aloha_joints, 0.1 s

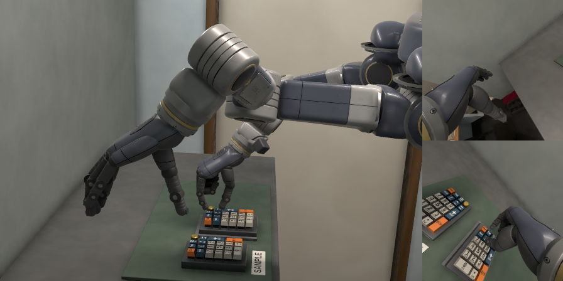R joints 26 71 -94 106 35 -77 71, 473 -12 76, 1 0 -100, 97 23 1, 12, tips 15 27 124, 15 65 125, 6 43 73, -10 41 65, -22 40 58. L joints 5 96 70 75 -53 -101 -70, 523 482 287, 0 0 -100, -100 0 0, 96, tips 15 12 123, 21 -106 124, 4 -106 125, -13 -107 122, -28 -104 102. Torso joints 585. Base. Camera 344 1189 607, 11 -95 -30, -99 -12 2
[0.082, 1.674, 1.223, 1.306, -0.932, -1.763, -1.223, 1.00, 0.015, 0.012, 0.123, 0.021, -0.106, 0.124, 0.004, -0.106, 0.125, -0.013, -0.107, 0.122, -0.028, -0.104, 0.102, 0.449, 1.242, -1.643, 1.843, 0.614, -1.349, 1.235, 0.12, 0.015, 0.027, 0.124, 0.015, 0.065, 0.125, 0.006, 0.043, 0.073, -0.010, 0.041, 0.065, -0.022, 0.040, 0.058, 0.585, 0.000, 0.000, 0.000]

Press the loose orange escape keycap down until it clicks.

[0.081, 1.674, 1.223, 1.306, -0.931, -1.763, -1.224, 1.00, 0.015, 0.012, 0.123, 0.021, -0.106, 0.124, 0.004, -0.106, 0.125, -0.013, -0.107, 0.122, -0.028, -0.104, 0.102, 0.538, 1.253, -1.671, 1.855, 0.644, -1.134, 1.013, 0.13, 0.015, 0.027, 0.124, 0.015, 0.066, 0.125, 0.006, 0.043, 0.074, -0.010, 0.041, 0.066, -0.022, 0.039, 0.059, 0.586, 0.000, 0.000, 0.000]
